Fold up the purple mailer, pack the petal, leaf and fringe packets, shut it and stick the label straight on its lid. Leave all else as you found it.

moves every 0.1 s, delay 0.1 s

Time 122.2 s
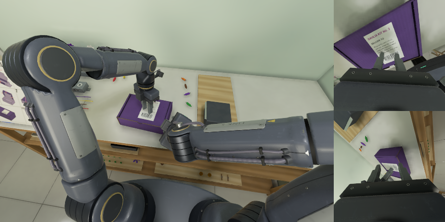C553 R499626330487574566446550433050e565535271 L473642358496599483572492431030e439544311

R501500499 L498510491
L499512497
L500508498
L500504499
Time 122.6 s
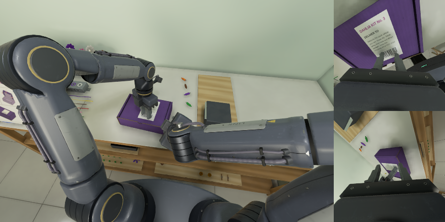C553 R499626330487574566446551433050e565535271 L472645354496599483572492431029e438544310

hold
hold
L500489499
L498474499499500500504
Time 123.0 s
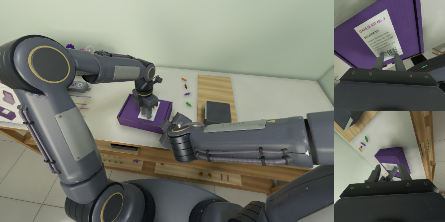C553 R499626330487574566446551433050e565535271 L472645354495599484572492431030e438544310

L490464500500498500500
L479465502501496500511
L464473504503493500500
L452482506503491500518
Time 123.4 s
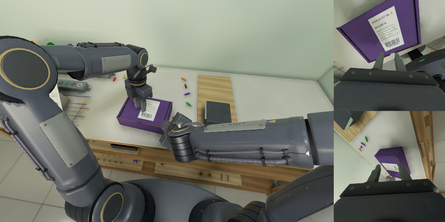C553 R499626330487574566446551433050e565535270 L465631355496599485575493434038e434541303

L447486506503490500500
L448488507503490500507
L447488506504490500500
L449488506504490500504
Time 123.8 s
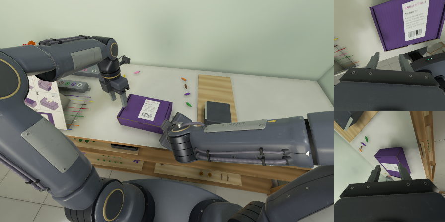C553 R499626330487574566446551433050e565535270 L442625358499599489584495446055e427539294

L459489505503492501500
L469492503502494501500
L483496501
L492497501
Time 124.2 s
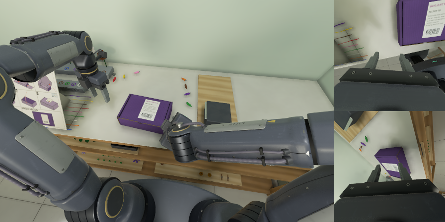C553 R499626330487574566446551433050e565535271 L425621360500600493590497456059e424538290

L499498500500499500500
hold
hold
hold
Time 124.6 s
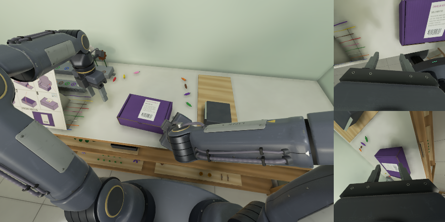C553 R499626330487574566446551433050e565535271 L424621360500600493590497457059e424539290

hold
hold
hold
hold
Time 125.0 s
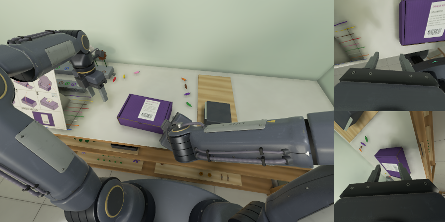C553 R499626330487574566446551433050e565535271 L424621360500600493590497457059e424539290

hold
hold
hold
hold
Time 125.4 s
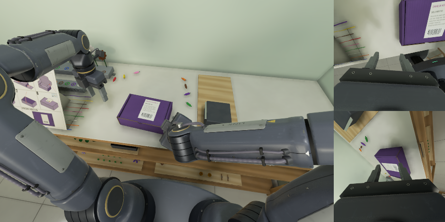C553 R499626330487574566446551433050e565535271 L424621360500600493590497457059e424539290

done
